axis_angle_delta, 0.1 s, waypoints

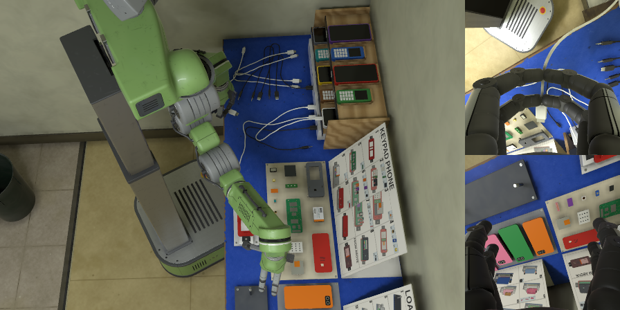R 98 -601 1007, 0 0 -100, 70 71 0, 126, tips 18 -74 147, 18 74 147, -18 74 147, -18 -74 147. L 227 -18 957, 1 1 -100, 85 53 1, 0, tips 18 7 131, 18 -6 131, -18 -8 130, -18 7 130. Base. Camera -124 -968 2527, 17 44 -88, 88 -47 -6

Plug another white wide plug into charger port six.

right position: 0.1 0.0 0.0; rotation: 0.00 -0.05 1.00 0.7; index: 0.0 0.0 0.0; middle: 0.0 0.0 0.0; ring: 0.0 0.0 0.0
left position: -1.7 -3.4 -0.7; rotation: -0.08 0.05 -1.00 8.9; thumb: 0.0 -1.2 -0.8; index: 0.0 1.7 -1.2; middle: 0.0 1.6 -1.0; ring: 0.0 -1.6 -1.0
base: 0.0 0.0 0.0
